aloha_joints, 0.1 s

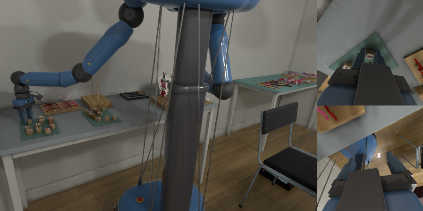R joints 0 -35 142 0 -107 0, 220 -215 93, 0 0 -100, 0 -100 0, 94. L joints 70 35 53 0 -88 -13, 270 734 28, 0 -1 -100, 84 -54 0, 32. Torso joints 692. Base. Camera -913 436 512, 88 -33 -34, -34 -94 6
[1.220, 0.607, 0.930, 0.000, -1.541, -0.219, 0.34, 0.002, -0.603, 2.477, 0.002, -1.873, -0.002, 1.00, 0.692, 0.000, 0.000, 0.000]

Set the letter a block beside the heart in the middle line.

[1.220, 0.607, 0.930, 0.000, -1.542, -0.219, 0.19, 0.003, -0.603, 2.477, 0.002, -1.873, -0.002, 1.00, 0.692, 0.000, 0.000, 0.000]
